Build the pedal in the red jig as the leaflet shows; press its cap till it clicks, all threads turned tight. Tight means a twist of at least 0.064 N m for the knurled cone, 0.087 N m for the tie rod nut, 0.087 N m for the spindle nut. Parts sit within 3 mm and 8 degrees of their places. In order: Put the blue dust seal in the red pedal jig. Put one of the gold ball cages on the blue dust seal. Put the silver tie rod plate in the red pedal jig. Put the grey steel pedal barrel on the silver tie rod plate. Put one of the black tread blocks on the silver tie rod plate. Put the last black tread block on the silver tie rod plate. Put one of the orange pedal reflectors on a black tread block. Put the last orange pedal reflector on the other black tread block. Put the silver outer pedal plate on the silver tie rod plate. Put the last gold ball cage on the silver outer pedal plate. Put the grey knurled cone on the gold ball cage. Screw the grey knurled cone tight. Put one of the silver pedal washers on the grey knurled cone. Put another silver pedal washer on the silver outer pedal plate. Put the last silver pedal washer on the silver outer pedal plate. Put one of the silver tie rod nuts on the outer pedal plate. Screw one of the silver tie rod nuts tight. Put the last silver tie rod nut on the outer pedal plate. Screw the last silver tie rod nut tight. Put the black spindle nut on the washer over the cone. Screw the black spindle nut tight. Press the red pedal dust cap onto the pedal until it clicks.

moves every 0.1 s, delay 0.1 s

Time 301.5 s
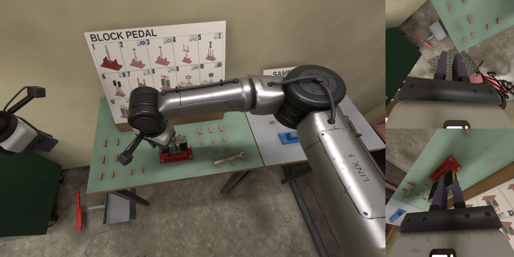C561 R474625304500600500405500530015e555571304 L402608297510598515584500446015e355562221 E492560

R505500499500463500500e505500500 Le500504500
R502499500500486500500
hold
hold
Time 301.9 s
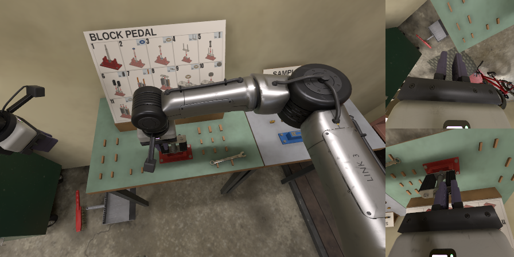C561 R476623303500600500401500486010e557569304 L402608297510598515584500446015e355561221 E492560

hold
R498501500500504500500
R495501500500525500500
R492501501500548501500
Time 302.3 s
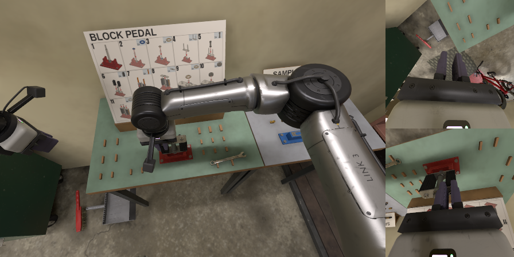C561 R476623303501600500400501491009e557569304 L402608297510598515584500446015e355561221 E492560

R491501502500560501500e493500500
R491501504500563500500e492498499 Le500500500
R492501505500563500500e492497499
R494501506500563500500 Le500502499
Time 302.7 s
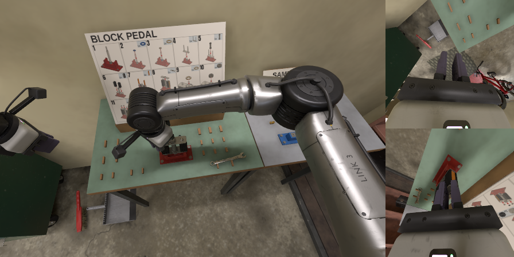C561 R473624304501600500427501569009e554569304 L402608297510598515584500446015e355560221 E492560

R496501507500563501500
R497501509500562501500
R499501508500562500500
R501501508500562500500
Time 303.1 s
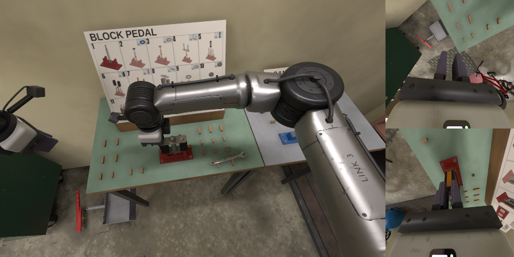C561 R471623307500600499509501600009e552568304 L402607297510598515584500446015e355560221 E492560

R503501507500562500500
R504501506500562500500e506497500
R505501505500562500500
R506501503501558500506
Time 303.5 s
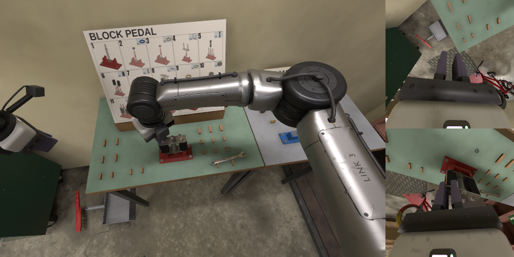C561 R473622310500600499583500555009e553567304 L402607297510598515584500446015e355560221 E492560

R503501501501537500500
R501501500500515500500
hold
R499500500500496500500
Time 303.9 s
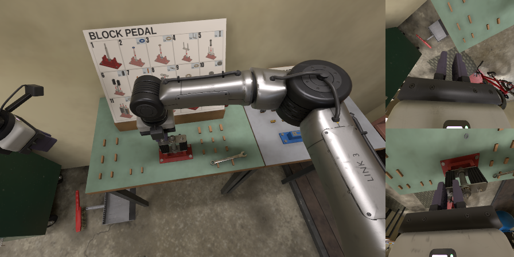C561 R474623311500600500599500513015e555567304 L402606297509598515584500446015e355560221 E492560

R497499499500474500500
R495499498500452500500e495500500
R493499496500440501500e495499500 Le500498500
R493500495500438501500e495499500
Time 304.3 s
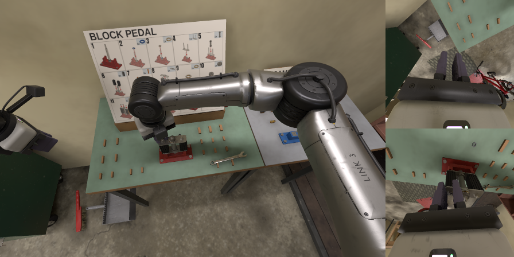C561 R473624310500600500583500556015e554569304 L402608297509598515584500446015e355561221 E492560

R496501493500438500500 Le500503500
R498499492501438500500e498501500
R500501492501438500500e499502500 Le500506500
R500498493500438500500e501499500
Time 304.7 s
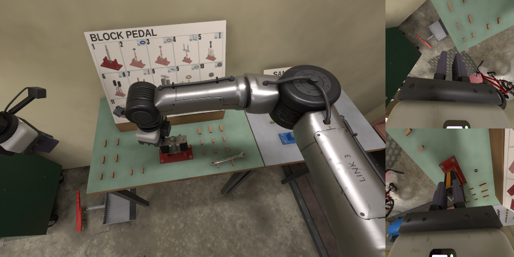C561 R471624307500600500508500600015e553571304 L402608297510598515584500446015e355562221 E492560

R503502493500438500500e501501500
R504499493500438500500
R506500494500438500500
R506499496500438500500
